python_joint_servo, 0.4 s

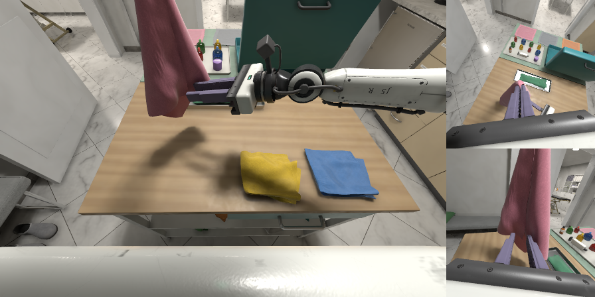R joints 91 40 -101 108 -76 8 -18, 513 72 1038, 32 90 -31, 94 -34 0, 32. L joints 149 22 -107 82 -68 89 83, 507 114 1307, 57 7 -82, 41 -89 21, 3. Torso joints 351. Base. Head 0 55. Camera 142 0 1309, 57 0 -82, 0 -100 0
right.servo_j([1.580, 0.696, -1.769, 1.876, -1.318, 0.134, -0.316])
right.gripper.move(0.032)
left.servo_j([2.607, 0.375, -1.870, 1.437, -1.192, 1.560, 1.457])
left.gripper.move(0.003)
torso.move(0.351)
base.move(0.000, 0.000, 0.000)
head.move(-0.001, 0.962)

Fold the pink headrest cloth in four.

right.servo_j([1.628, 0.598, -1.837, 1.811, -1.347, 0.076, -0.241])
left.gripper.move(0.006)
